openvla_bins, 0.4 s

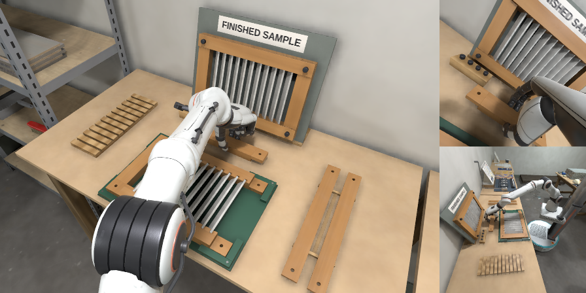R 35 -19 1003, 3 67 75, 51 -65 56, 38, tips 22 37 176, 33 96 178, 9 96 177, -14 57 86, -30 57 77. Base. Camera 736, 0 -70 -71

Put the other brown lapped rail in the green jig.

128 111 105 128 124 123 44 128 128 128 128 128 128 128 128 128 128 128 126 127 129 125 128 128 128
